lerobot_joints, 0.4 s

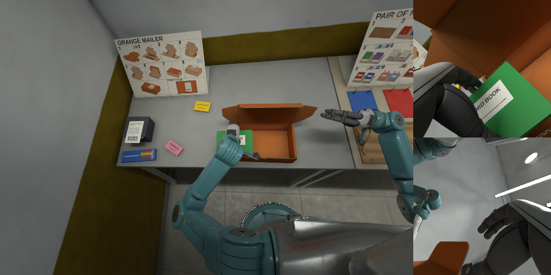R joints 28 16 -14 90 133 -72 -113, 466 -46 1056, 31 94 -11, -44 24 86, 56, tips 14 11 124, 21 82 125, 4 82 125. L joints 17 38 -12 137 25 -97 35, 426 260 929, 2 1 -100, -100 -1 -2, 96, tips 15 14 122, 21 -101 125, 4 -102 126. Torso joints 305. Base. Camera 149 251 1648, 37 16 -91, 5 -99 -15
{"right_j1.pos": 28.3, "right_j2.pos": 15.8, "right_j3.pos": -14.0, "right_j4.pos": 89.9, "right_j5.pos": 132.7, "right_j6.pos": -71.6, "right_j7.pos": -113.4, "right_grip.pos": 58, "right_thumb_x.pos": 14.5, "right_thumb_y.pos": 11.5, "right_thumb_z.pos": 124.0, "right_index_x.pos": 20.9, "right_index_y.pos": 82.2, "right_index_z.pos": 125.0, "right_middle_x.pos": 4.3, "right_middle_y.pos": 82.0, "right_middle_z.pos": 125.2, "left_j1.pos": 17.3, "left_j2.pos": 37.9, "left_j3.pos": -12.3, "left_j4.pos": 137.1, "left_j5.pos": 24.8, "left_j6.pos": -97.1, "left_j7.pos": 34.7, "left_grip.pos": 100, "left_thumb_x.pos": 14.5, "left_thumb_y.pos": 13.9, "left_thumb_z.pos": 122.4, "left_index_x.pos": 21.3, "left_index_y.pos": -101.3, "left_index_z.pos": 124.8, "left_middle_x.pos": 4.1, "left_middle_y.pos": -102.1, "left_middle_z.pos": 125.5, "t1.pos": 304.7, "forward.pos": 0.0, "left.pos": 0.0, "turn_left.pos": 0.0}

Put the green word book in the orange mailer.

{"right_j1.pos": 28.3, "right_j2.pos": 15.8, "right_j3.pos": -14.0, "right_j4.pos": 89.9, "right_j5.pos": 132.7, "right_j6.pos": -71.7, "right_j7.pos": -113.4, "right_grip.pos": 58, "right_thumb_x.pos": 14.7, "right_thumb_y.pos": 11.4, "right_thumb_z.pos": 123.9, "right_index_x.pos": 20.9, "right_index_y.pos": 82.4, "right_index_z.pos": 125.0, "right_middle_x.pos": 4.3, "right_middle_y.pos": 82.2, "right_middle_z.pos": 125.2, "left_j1.pos": 28.4, "left_j2.pos": 24.9, "left_j3.pos": -30.1, "left_j4.pos": 133.0, "left_j5.pos": 12.4, "left_j6.pos": -104.6, "left_j7.pos": 38.9, "left_grip.pos": 89, "left_thumb_x.pos": 14.5, "left_thumb_y.pos": -2.3, "left_thumb_z.pos": 126.5, "left_index_x.pos": 20.9, "left_index_y.pos": -90.6, "left_index_z.pos": 126.7, "left_middle_x.pos": 4.2, "left_middle_y.pos": -96.4, "left_middle_z.pos": 125.8, "t1.pos": 304.7, "forward.pos": 0.0, "left.pos": 0.0, "turn_left.pos": 0.0}
